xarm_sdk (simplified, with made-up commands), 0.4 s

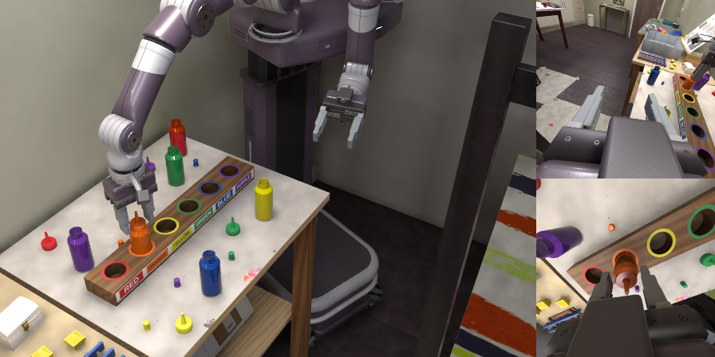R 224 -689 115, -1 1 -100, -4 100 1, 47. L 347 -249 212, 52 -82 -26, -84 -54 1, 68. Base. Camera 1171 -1065 997, -62 48 -62, 61 79 0
right.set_servo_cartesian([224.3, -688.7, 115.4, 179.4, -0.6, -177.7])
right.set_gripper_position(428)
left.set_servo_cartesian([346.8, -249.1, 212.3, 178.6, -74.9, -56.2])
left.set_gripper_position(617)
base.move(0.0, 0.0, 0.0)

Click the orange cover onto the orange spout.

right.set_servo_cartesian([210.5, -693.3, 144.8, 179.5, -0.6, -179.1])
right.set_gripper_position(284)
left.set_servo_cartesian([347.1, -248.8, 212.3, 178.6, -74.9, -56.2])
base.move(0.0, 0.1, 0.0)
